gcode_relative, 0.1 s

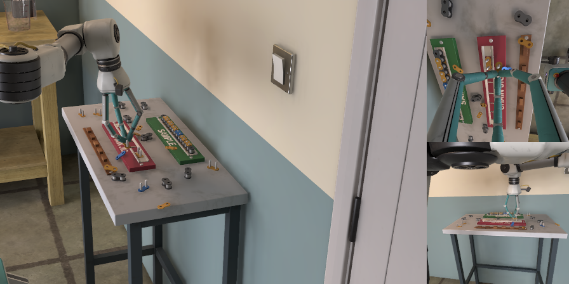R 471 -303 66, 18 0 -98, -81 57 -14, 3, tips 0 -7 199, 6 4 200, -8 4 199. Base. Camera 12 -1834 756, 39 83 -40, 91 -41 3

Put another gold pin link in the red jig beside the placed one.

G91 G1 X7.2 Y6.9 Z-5.5 A-0.1 B0.6 C0.4 S0.3
